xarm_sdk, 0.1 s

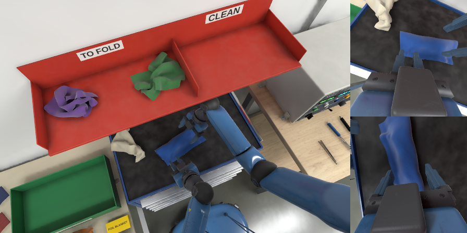R 566 -12 68, -3 41 -91, 98 20 6, 84. L 453 93 88, 75 17 -64, 23 -97 0, 24. Base. Camera 238 157 991, 42 -14 -90, -37 -93 -2
right.set_servo_cartesian([565.9, -12.3, 68.5, 175.9, -23.9, 103.5])
right.set_gripper_position(759)
left.set_servo_cartesian([453.0, 92.9, 88.4, 179.7, -50.1, 13.5])
left.set_gripper_position(216)
base.move(0.0, 0.0, 0.0)

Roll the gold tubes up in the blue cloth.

right.set_servo_cartesian([562.4, 6.1, 64.3, 178.9, -22.3, 104.3])
right.set_gripper_position(740)
left.set_servo_cartesian([453.0, 93.2, 88.1, 179.7, -50.1, 13.5])
